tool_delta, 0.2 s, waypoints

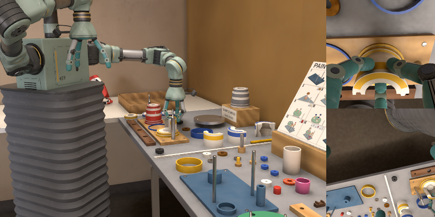R -278 103 1235, 0 100 0, 46 0 89, 142, tips 0 -82 147, 71 41 147, -71 41 147. L 47 385 1561, -3 100 -1, 71 1 -70, 22, tips 0 18 146, 16 -9 146, -18 -10 147. Base. Camera 473, 0 21 98, 100 2 0

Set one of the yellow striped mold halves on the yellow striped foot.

R500500500i500500500 L500500498500500500502t500501500i501499500m499500500 B500500500
